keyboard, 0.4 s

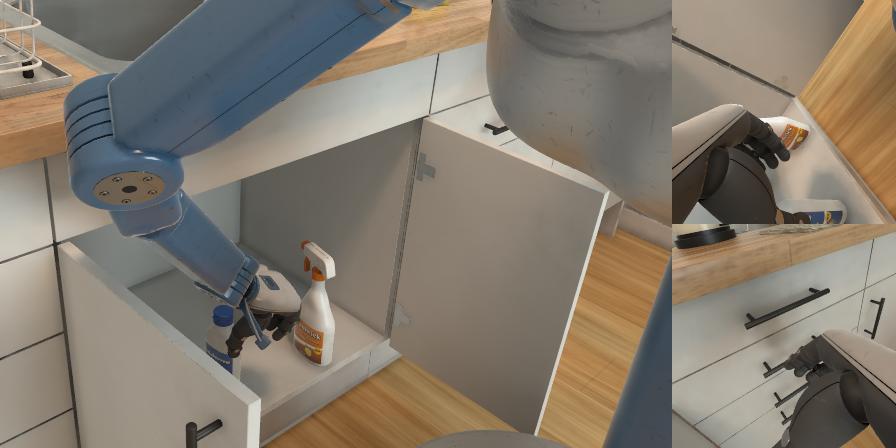R 478 541 1418, -67 74 -3, 5 8 100, 136, tips 21 -16 175, 30 149 177, 6 149 178, -18 150 173, -40 147 146. L -74 908 1122, -26 93 27, -73 0 -69, 76, tips 21 -18 177, 30 -115 179, 6 -115 178, -18 -116 173, -39 -119 155. Camera 1105, 4 50 87, 100 -8 0

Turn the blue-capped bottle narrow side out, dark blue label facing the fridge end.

L> d27 r12 s13
